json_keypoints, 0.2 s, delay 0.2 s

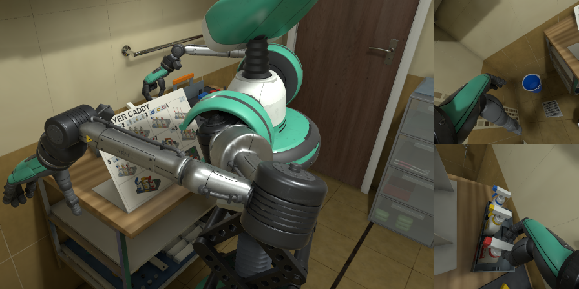R 520 -361 182, -2 1 -100, 84 54 -1, 14, tips 10 32 124, 23 58 125, 4 62 126, -10 43 56, -22 42 51. L 301 438 335, -1 0 -100, -100 0 1, 96, tips 15 12 123, 21 -106 124, 4 -106 125, -12 -107 122, -28 -104 102. Base. Camera -162 834 797, 27 -81 -52, -94 -34 4
{"right": {"points": [521.7, -361.9, 301.6, 505.7, -370.3, 181.8, 533.9, -352.2, 181.4], "thumb": [9.8, 31.6, 123.6], "index": [22.6, 58.3, 124.7], "middle": [4.3, 62.0, 125.5], "ring": [-10.1, 43.5, 55.7], "little": [-22.1, 41.7, 50.6]}, "left": {"points": [301.6, 438.0, 455.1, 242.8, 438.3, 335.5, 358.8, 438.0, 334.7], "thumb": [15.1, 12.0, 123.1], "index": [21.1, -105.7, 124.2], "middle": [4.0, -106.2, 125.3], "ring": [-12.5, -106.9, 121.5], "little": [-28.1, -104.4, 102.2]}, "base": [0.0, 0.0, 0.000]}

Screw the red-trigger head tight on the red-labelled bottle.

{"right": {"points": [522.1, -363.2, 300.3, 512.0, -368.6, 180.4, 528.5, -356.7, 180.2], "thumb": [22.0, 66.6, 107.6], "index": [20.3, 42.5, 117.9], "middle": [4.8, 42.7, 116.4], "ring": [-10.2, 43.7, 55.5], "little": [-21.8, 41.7, 50.5]}, "left": {"points": [301.9, 437.5, 455.2, 243.1, 437.8, 335.6, 359.1, 437.5, 334.8]}, "base": [-0.1, 0.0, 0.000]}
